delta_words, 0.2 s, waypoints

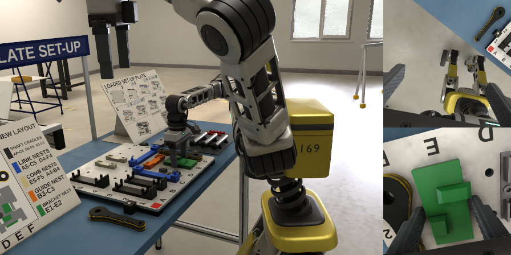R -64 502 1149, 0 100 0, -45 0 -89, 62. L -143 90 649, 0 100 0, 6 0 100, 110. Base. Camera 1403, -1 31 95, 100 4 0

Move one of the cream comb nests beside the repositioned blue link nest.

R up 6 tipaway 0 open 6
